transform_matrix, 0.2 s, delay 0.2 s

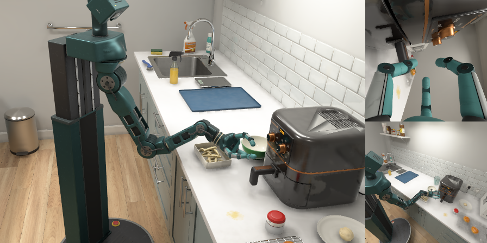R 686 64 146, 89 -43 17, -40 -51 76, 45, tips 0 -29 152, 27 16 152, -28 16 152. Base. Camera 1004 -1179 878, -40 80 -44, 88 46 5
matrix: 0.237 -0.397 0.887 0.686 0.746 -0.511 -0.428 0.064 0.623 0.763 0.175 0.146; gripper: 0.045; thumb: 0.000 -0.029 0.152; index: 0.027 0.016 0.152; middle: -0.028 0.016 0.152
base: 0.000 0.000 0.000

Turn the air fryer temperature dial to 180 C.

matrix: 0.031 -0.374 0.927 0.683 0.994 -0.085 -0.068 0.070 0.104 0.924 0.369 0.178; gripper: 0.044; thumb: 0.000 -0.031 0.153; index: 0.026 0.015 0.152; middle: -0.026 0.015 0.152
